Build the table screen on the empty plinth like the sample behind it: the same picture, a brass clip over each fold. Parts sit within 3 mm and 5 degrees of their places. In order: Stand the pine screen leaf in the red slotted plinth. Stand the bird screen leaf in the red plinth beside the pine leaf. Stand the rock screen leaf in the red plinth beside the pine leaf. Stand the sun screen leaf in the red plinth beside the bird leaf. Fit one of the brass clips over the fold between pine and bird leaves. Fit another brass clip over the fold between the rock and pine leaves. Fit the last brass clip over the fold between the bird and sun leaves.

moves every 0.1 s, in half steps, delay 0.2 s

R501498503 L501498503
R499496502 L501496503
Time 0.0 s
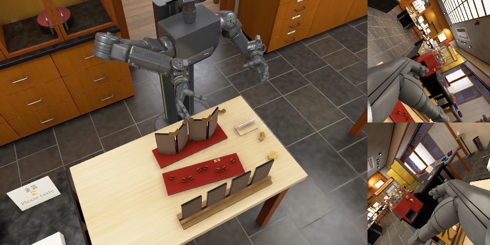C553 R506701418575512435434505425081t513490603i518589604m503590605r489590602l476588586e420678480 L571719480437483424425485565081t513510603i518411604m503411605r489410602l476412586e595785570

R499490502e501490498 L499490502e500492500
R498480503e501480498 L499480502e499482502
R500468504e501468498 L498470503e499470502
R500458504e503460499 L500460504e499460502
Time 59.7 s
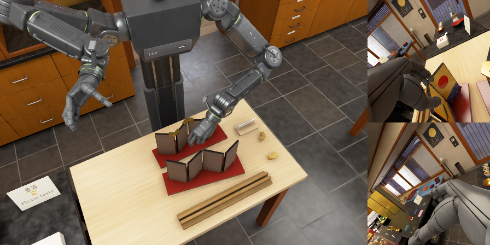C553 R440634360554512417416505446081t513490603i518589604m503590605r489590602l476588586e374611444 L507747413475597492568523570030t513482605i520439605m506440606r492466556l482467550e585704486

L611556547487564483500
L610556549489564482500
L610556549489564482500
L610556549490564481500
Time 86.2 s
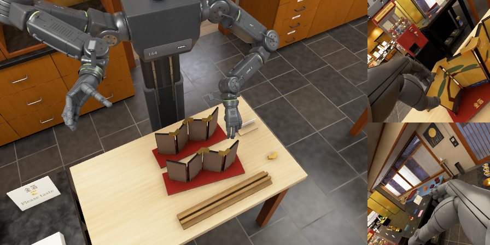C553 R440634360554512417416505446081t513490603i518589604m503590605r489590602l476588586e374611444 L542754426499598482488518598030t512482605i520440606m505439605r491466555l482467550e587705516

L604574520503506504500e521460512
L607574505503506504500e515476494
L609574497503504506500
L609570486504504509500
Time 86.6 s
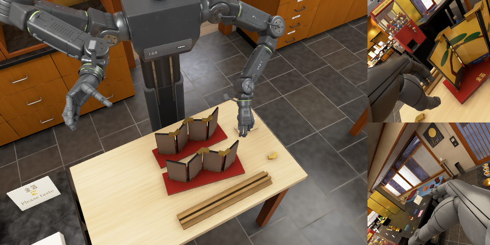C553 R440634360554512417416505446081t513490603i518589604m503590605r489590602l476588586e374611443 L559767434496598483491517598030t512482605i520440606m505439605r491466555l482467550e592695524

L606568475507506513500
L598562461506506517500
L594554452505504519500
L586550450505504519500e498496373
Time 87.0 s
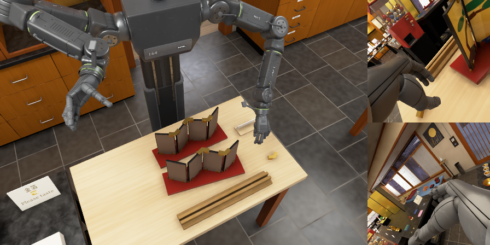C553 R440634360554512417416505446081t513490603i518589604m503590605r489590602l476588586e374611443 L577780433489598486494514599030t512482605i520440606m505439605r491466555l482467550e594693518

L573554456505504516500e479518383
L546552471506504510500e467534412
L524544486
L507528495502500501500
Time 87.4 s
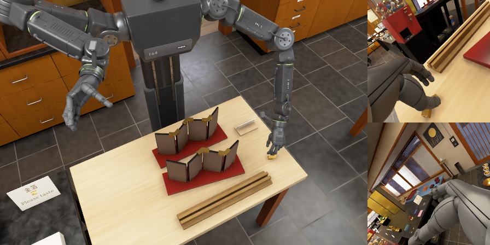C553 R440634360554512417416505446081t513490603i518589604m503590605r489590602l476588586e374611443 L592791425476596489495510599030t512482605i520440606m505439605r491466555l482467550e595693497

hold
L499504502
hold
hold
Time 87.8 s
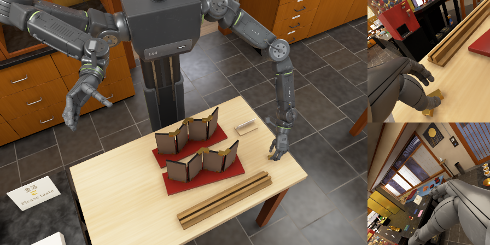C553 R440634360554512417416505446081t513490603i518589604m503590605r489590602l476588586e374611444 L595797422474596491496509600030t512482605i520440606m505439605r491466555l482467550e590698490

L499512502
L499524502501500498500t500497500i500503500m500503500
L499530502t501494499i500504499m500502499l501500500
L499528502t500498500i500502500m500502500
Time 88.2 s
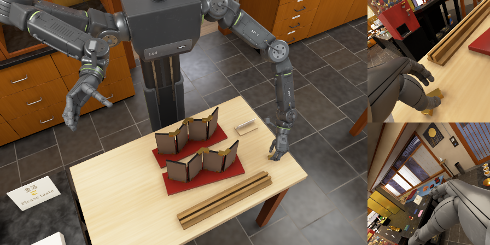C553 R440634360554512417416505446081t513490603i518589604m503590605r489590602l476588586e374611444 L595798422474596491496509600030t512482605i520440606m505439605r491466555l482467550e590699490

L497520501m500501500
Lt500501500
hold
Lt500495500i500506500m500505500
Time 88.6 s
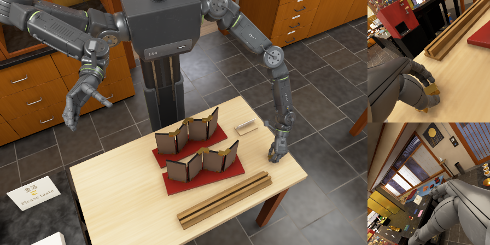C553 R440634360554512417416505446081t513490603i518589604m503590605r489590602l476588586e374611444 L595802422474596491496508600024t513479605i520442606m505442605r491466555l482467550e585703487

Lt500496500
Lt500496500i500507500m500505500
Lt499495500i500507500m500505500
Lt499495500i500507500m500505500
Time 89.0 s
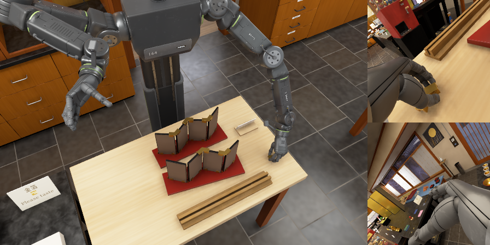C553 R440634360554512417416505446081t513490603i518589604m503590605r489590602l476588586e374611443 L595802423474596491496508600018t513477605i520447606m505446605r491466555l482467550e585704487

Lt499500500i500504500m500505500
Lt500494498i499505498m500502499
Lt501485495i498508496m500505497r500500498l500500499
Lt502477491i497511495m500508495l500500498
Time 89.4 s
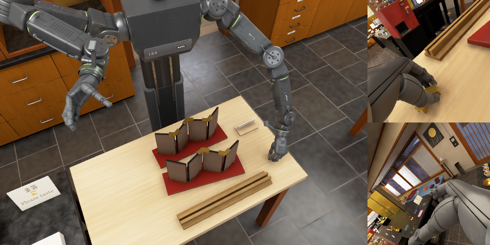C553 R440634360554512417416505446081t513490603i518589604m503590605r489590602l476588586e374611443 L595802422475596491496508600014t513477605i521451607m505450606r491466555l482467550e585703487

Lt502475490i497511495m499509495r500500497
L499492502t502476491i497512496m499509496l501500498
L499478502t502477492i498512495r500500498l501499498
L494456499t502481494i499511496m500508497r500500498
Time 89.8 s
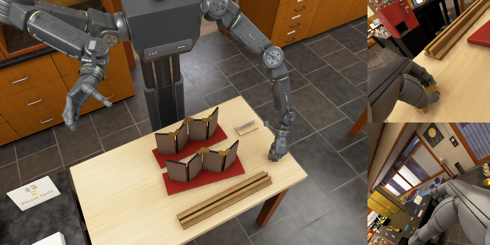C553 R440634360554512417416505446081t513490603i518589604m503590605r489590602l476588586e374611443 L595803423474596491496508600011t513474604i520451606m505450605r491466553l482467548e585704487

L484434496t502484495i499510496m500506497r500500498l500500498
L466416488500502500500t502482494i498510496m500507497r500500498l500500498
L441404478500504500500t502479492i497511496m500509496r500500498
L424400471500508500500t503477491i497512495r500499498l500500498
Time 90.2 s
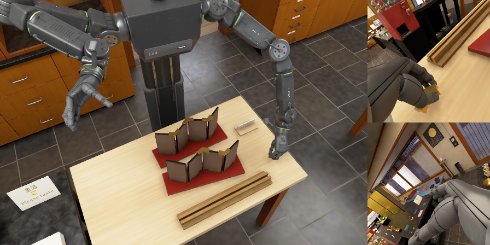C553 R440634360554512417416505446081t513490603i518589604m503590605r489590602l476588586e374611444 L594795422475596491496508600012t513475605i520452606m505450605r492466551l482467546e590698490

L414400465500508500500r500499498l500499498
L410402463502508501500
L408404464502508501500m499510495r500499498
L405408465502510501500
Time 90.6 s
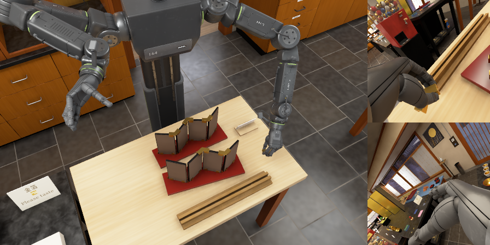C553 R440634360554512417416505446081t513490603i518589604m503590605r489590602l476588586e374611444 L581778416475597492500508600011t513474604i519451606m506450605r492465548l482466543e598684493

L400414466502510501500
L393422465502510501500
L388430467502510501500
L383438466502510501500
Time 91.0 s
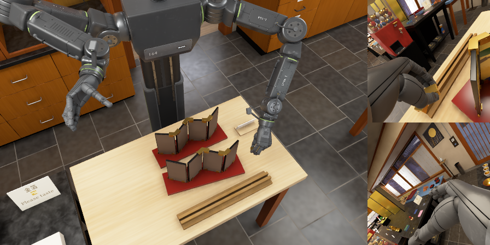C553 R440634360554512417416505446081t513490603i518589604m503590605r489590602l476588586e374611444 L564762409475597494505507600011t513474604i519451606m506450605r492465547l482466543e599672486

L380446469503510499500
L375456469502510501500
L373466469500510500500e454496419
L369476472500510500500e448500418
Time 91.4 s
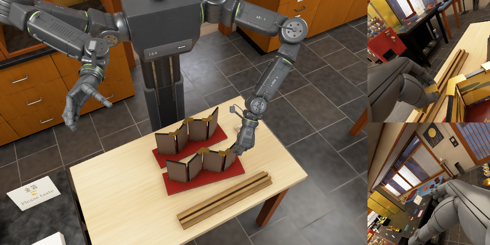C553 R440634360554512417416505446081t513490603i518589604m503590605r489590602l476588586e374611444 L544751403475597497511506599011t513474604i519451606m506450605r492465547l482466543e596666475

L368484474500510500500e439510417
L366494477502508501500t503484495i499509497m498506497r500499500l500499500e432518420
L368504478502508501500e424524423
L375512482499508502500t503481494i499510497m499507497e420528430
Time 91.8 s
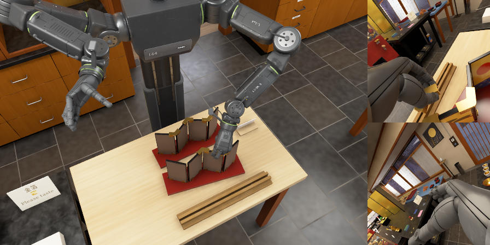C553 R440634360554512417416506446081t513490603i518589604m503590605r489590602l476588586e374611444 L521748397475597499517505598011t513474604i519451606m506450605r492465547l482466543e588665461

L386516486499508502500t502479492i498511495m500508496e423530441
L407516489t502477491i497512495m500509496
L432514494500504500500i497512495
L458508497
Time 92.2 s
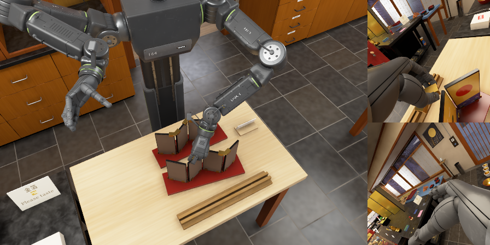C553 R440634360554512417416506446081t513490603i518589604m503590605r489590602l476588586e374611444 L499750393474597501521505598011t513474604i521451606m505450605r492464547l482465543e574670448

L479504500t502481493i498511496m499508496
Lt502484495i499509497m499506497
hold
hold
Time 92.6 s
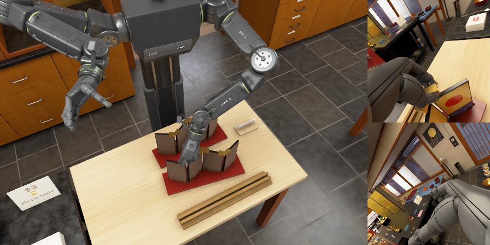C553 R440634360554512417416506446081t513490603i518589604m503590605r489590602l476588586e374611444 L492752392474597502523504597011t513474604i520451606m505450605r492464547l482465543e568673444

hold
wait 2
L503498504
L504498505
hold
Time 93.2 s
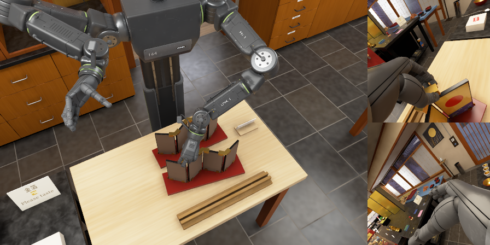C553 R440634360554512417416506446081t513490603i518589604m503590605r489590602l476588586e374611444 L492752392474597501523505597012t513475605i521451606m505450605r492464547l482465543e567673444

hold
hold
L501504503500496500500
L502508501499494502500
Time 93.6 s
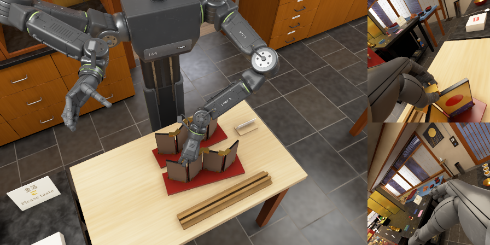C553 R440634360554512417416506446081t513490603i518589604m503590605r489590602l476588586e374611444 L492752392474597501523505597012t513475605i521451606m505450605r492464547l482465543e568673444

L502510501499492502500
L503512502497492501500
L503512504
L503512504498496499500
